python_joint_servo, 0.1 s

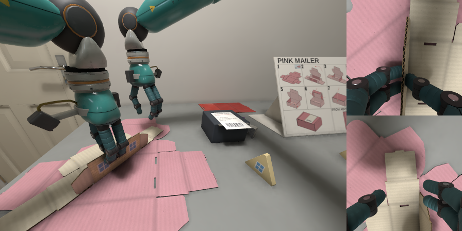R joints 104 66 -103 96 -77 68 37, 488 -252 896, -4 -1 -100, -98 -18 4, 50, tips 0 -34 145, 12 33 146, -12 33 146. L joints 95 14 -79 81 -98 83 97, 416 -107 860, 2 1 -100, 98 19 2, 0, tips 0 7 145, 12 -7 145, -12 -7 145. Torso joints 467. Base. Head -45 25. Camera 172 -65 1049, 64 -64 -42, -71 -71 0
right.servo_j([1.823, 1.147, -1.803, 1.683, -1.338, 1.184, 0.646])
right.gripper.move(0.050)
right.move_thumb(0.000, -0.034, 0.145)
right.move_index(0.012, 0.033, 0.146)
right.move_middle(-0.012, 0.033, 0.146)
left.servo_j([1.666, 0.253, -1.381, 1.407, -1.713, 1.457, 1.691])
left.gripper.move(0.000)
left.move_thumb(0.000, 0.007, 0.145)
left.move_index(0.012, -0.007, 0.145)
left.move_middle(-0.012, -0.007, 0.145)
torso.move(0.467)
base.move(0.000, 0.000, 0.000)
head.move(-0.785, 0.437)

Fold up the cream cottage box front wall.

right.servo_j([1.845, 0.969, -1.761, 1.455, -1.205, 1.351, 0.578])
right.move_thumb(0.000, -0.033, 0.145)
left.servo_j([1.689, 0.247, -1.433, 1.521, -1.817, 1.452, 1.837])
left.move_thumb(0.000, -0.011, 0.134)
left.move_index(0.012, 0.007, 0.139)
left.move_middle(-0.012, 0.007, 0.139)
